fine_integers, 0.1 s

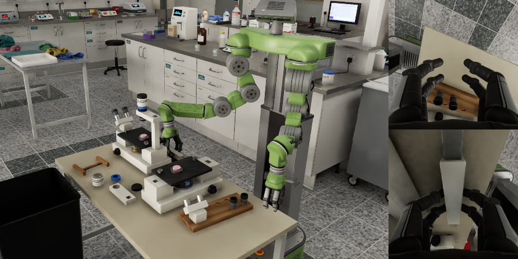R 384 -358 29, -1 26 -97, -100 -1 0, 23, tips 19 -19 146, 18 20 146, -18 20 146, -18 -19 146. L 413 389 107, 0 0 -100, 94 35 0, 39, tips 18 27 147, 18 -27 147, -18 -27 147, -18 27 147. Base. Camera 1471 1190 976, -57 -72 -39, -79 62 2
38383,-35835,2937,-20951,20720,2782,2301,1858,-1881,14555,1842,2020,14570,-1842,1990,14599,-1842,-1916,14571,41256,38859,10664,-17872,-25800,6,3871,1839,2748,14691,1842,-2723,14655,-1842,-2706,14690,-1842,2695,14705,0,0,0

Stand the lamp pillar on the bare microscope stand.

38521,-37341,6266,-21143,20275,2363,802,1850,1220,12843,1842,-2290,11973,-1842,-2397,11812,-1842,2356,11895,41233,38885,10657,-17876,-25806,10,4544,1838,3023,14687,1842,-3039,14649,-1842,-3022,14684,-1842,3011,14699,-5,-3,2
